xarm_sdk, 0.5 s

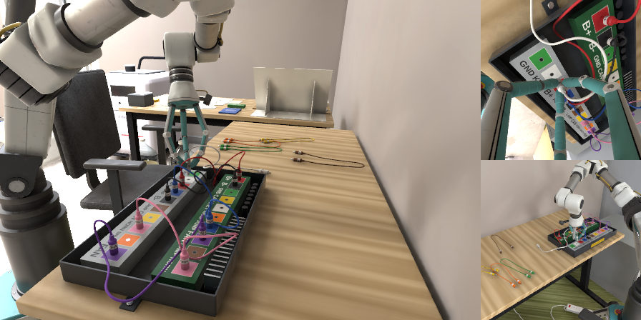R 384 -242 80, -8 -38 -92, -18 -90 39, 7, tips 0 -10 198, 8 4 199, -10 4 199. Base. Camera 187 -887 346, 44 82 -36, 89 -46 2
arm.set_servo_cartesian([383.7, -241.9, 79.7, 157.2, 0.1, -11.3])
arm.set_gripper_position(36)
arm.move_thumb(0.0, -10.3, 197.7)
arm.move_index(8.4, 4.1, 198.6)
arm.move_middle(-10.0, 4.1, 198.9)
base.move(0.0, 0.0, 0.0)

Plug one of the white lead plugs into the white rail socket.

arm.set_servo_cartesian([383.8, -239.3, 73.1, 162.4, -2.0, -10.8])
arm.set_gripper_position(41)
arm.move_thumb(0.0, 3.8, 192.0)
arm.move_index(-12.3, -6.8, 189.4)
arm.move_middle(11.8, -7.2, 189.6)
base.move(0.1, 0.1, 0.0)
